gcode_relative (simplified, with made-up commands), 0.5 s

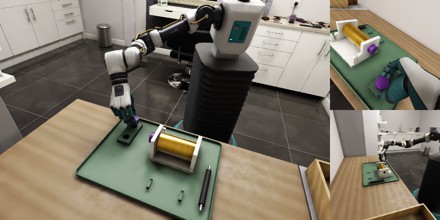R 515 -499 60, 1 30 -95, 100 -4 0, 32, tips 15 23 125, 24 70 125, 7 70 125, -10 40 66, -21 39 60. Base. Camera 1081 -430 538, -79 7 -61, 3 100 7

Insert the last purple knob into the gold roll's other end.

G91 G1 X0.0 Y0.3 Z3.4 A0.0 B0.0 C0.0 S14.0
M100 (thumb) 2.1 21.8 -6.5
M100 (index) -0.8 -8.4 -2.8
M100 (middle) -1.0 -9.9 -3.9
M100 (ring) 0.1 -0.1 -4.7
M100 (little) 0.1 0.6 -4.2
